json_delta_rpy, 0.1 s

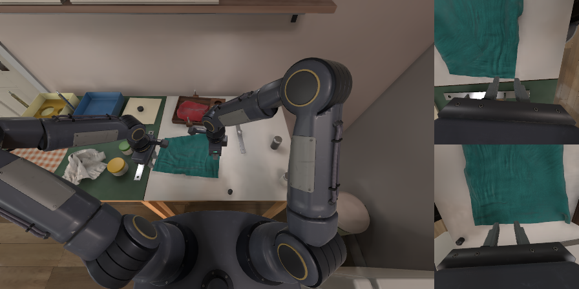R 424 6 60, 0 0 -100, 100 -3 0, 32. L 387 270 56, 0 0 -100, -99 16 0, 32. Base. Head 0 57. Camera 43 1 717, 54 0 -84, 0 -100 0

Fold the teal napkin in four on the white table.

{"right": {"position": {"x": -17.6, "y": 1.6, "z": -0.7}}, "left": {"position": {"x": -1.5, "y": 0.2, "z": 0.2}, "rotation": {"roll": -0.1, "pitch": -0.1, "yaw": -0.3}}}
